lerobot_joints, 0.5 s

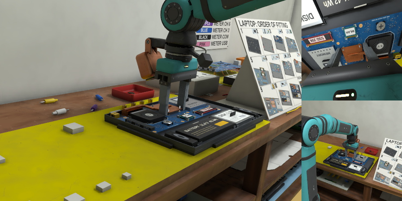R joints 14 -4 116 0 67 1, 577 -126 843, 0 0 -100, 26 97 0, 66. Camera 317 675 1086, 36 -90 -27, -91 -39 10
{"j1.pos": 13.7, "j2.pos": -3.9, "j3.pos": 116.4, "j4.pos": -0.1, "j5.pos": 67.3, "j6.pos": 1.4, "grip.pos": 60}

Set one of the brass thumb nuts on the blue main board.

{"j1.pos": 13.2, "j2.pos": -3.6, "j3.pos": 113.6, "j4.pos": -0.1, "j5.pos": 69.7, "j6.pos": 0.9, "grip.pos": 60}
